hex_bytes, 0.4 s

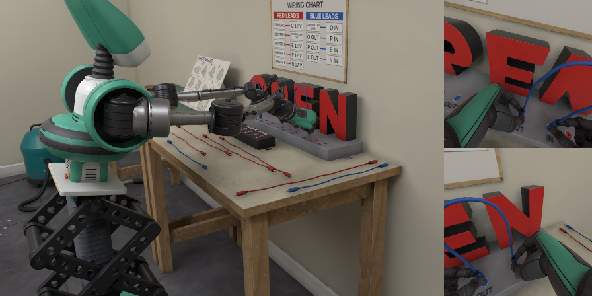R 295 496 1697, 18 75 64, 97 -3 -24, 0, tips 13 36 124, 16 58 125, 7 45 64, -10 43 58, -21 41 53. L 260 497 1780, 53 72 -45, -56 -10 -82, 1, tips 14 -36 125, 16 -58 126, 7 -45 65, -10 -42 58, -21 -41 52. Base. Camera 578, -2 31 95, 100 6 0

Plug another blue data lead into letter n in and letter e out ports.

7F080F8028387B282BFFF8008008008008008008008008008008008008008008007EF8028007ED7D07E6FFF800800800800800800800800800800800800800800800800800800
